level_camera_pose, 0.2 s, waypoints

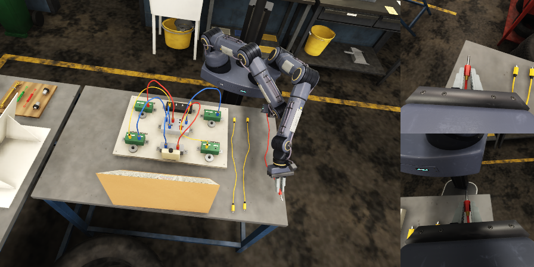R 500 1055 935, 2 74 67, 100 0 -3, 14. L 486 1056 441, 13 75 -65, -98 0 -19, 14. Base. Camera 1108, 9 82 57, 99 -10 0
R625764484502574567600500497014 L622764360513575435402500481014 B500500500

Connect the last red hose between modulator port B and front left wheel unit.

R616754485499577563600500501000 L620757366514580442403500477000
